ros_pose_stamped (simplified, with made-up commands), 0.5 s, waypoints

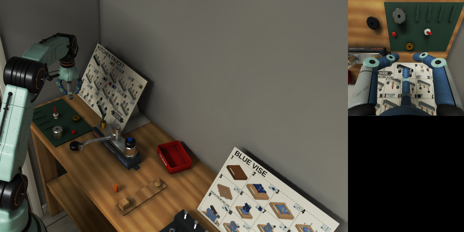R 416 328 195, 0 0 -100, 52 85 0, 36, tips 0 -26 147, 22 13 147, -22 13 147. Base. Camera -189 -810 1125, 59 50 -63, 71 -70 11
pose: {position: {x: 0.4162, y: 0.3277, z: 0.1947}, orientation: {x: -0.271, y: -0.963, z: 0.000, w: 0.002}}
gripper: {position: 0.0357}
thumb: {thumb_x: 0.0000, thumb_y: -0.0258, thumb_z: 0.1468}
index: {index_x: 0.0222, index_y: 0.0130, index_z: 0.1471}
middle: {middle_x: -0.0225, middle_y: 0.0131, middle_z: 0.1469}
base: {forward: 0.0000, left: 0.0000, turn_left: 0.000}

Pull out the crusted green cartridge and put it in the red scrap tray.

pose: {position: {x: 0.4729, y: 0.2040, z: 0.1942}, orientation: {x: -0.271, y: -0.963, z: 0.003, w: 0.001}}
gripper: {position: 0.0361}
index: {index_x: 0.0224, index_y: 0.0130, index_z: 0.1470}
middle: {middle_x: -0.0224, middle_y: 0.0132, middle_z: 0.1468}
base: {forward: -0.0002, left: 0.0002, turn_left: 0.000}
